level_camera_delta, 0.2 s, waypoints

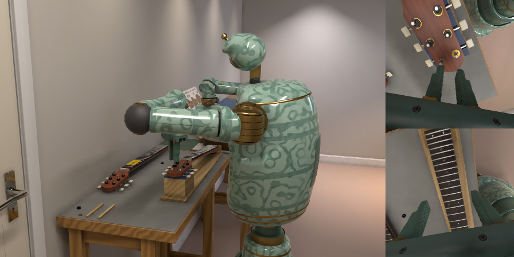R 77 444 1963, 0 100 0, 96 0 -27, 70. L -66 443 1476, 0 100 0, 56 0 -83, 20. Base. Camera 606, 0 22 98, 100 -1 0

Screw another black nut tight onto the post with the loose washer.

R499500499500500500500 L449510484500467500502 B500500500
